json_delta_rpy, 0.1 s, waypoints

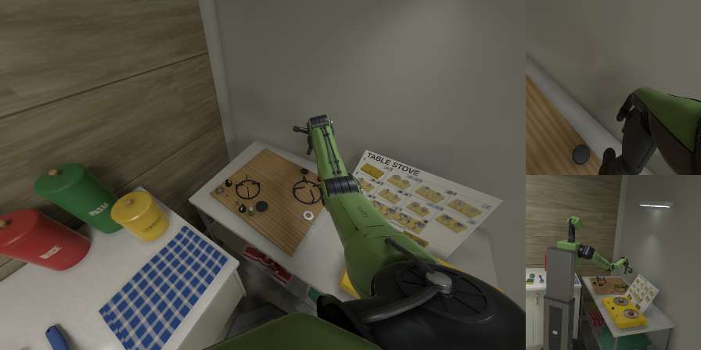R 684 -448 1033, -1 0 -100, 76 -65 -1, 31, tips 16 15 107, 16 78 108, 6 44 74, -10 40 66. Base. Head -18 48. Camera 125 -25 1583, 64 -21 -74, -31 -95 0

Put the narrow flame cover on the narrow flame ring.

{"arm": {"position": {"x": 4.9, "y": -2.1, "z": 1.3}, "rotation": {"roll": -0.1, "pitch": -0.4, "yaw": 0.6}, "thumb": {"thumb_x": -0.3, "thumb_y": 0.6, "thumb_z": -0.1}, "index": {"index_x": -0.1, "index_y": -0.4, "index_z": -0.6}, "middle": {"middle_x": 0.0, "middle_y": 0.2, "middle_z": 0.2}, "ring": {"ring_x": 0.0, "ring_y": 0.0, "ring_z": 0.1}}, "head": {"pan": 0.2, "tilt": 0.0}}
